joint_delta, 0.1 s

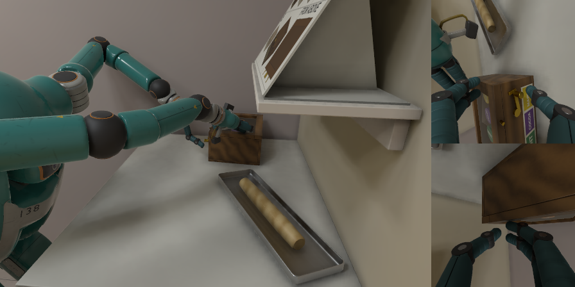R joints 121 -8 -70 36 52 -31 -55, 601 400 953, 55 71 -45, -79 62 0, 6, tips 0 -12 145, 12 13 147, -12 11 147. L joints 106 131 -101 134 63 -15 36, 469 406 916, 78 -20 -59, -58 14 -80, 77, tips 0 48 145, 12 -47 147, -12 -47 147. Torso joints 379. Base. Camera 648 -545 1269, -15 92 -37, 99 16 2

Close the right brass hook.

R497489497481512498483503t500500500i500506502m500500499 L487498541484612491412501t500500500i500500500m500500500 T499 B500500500
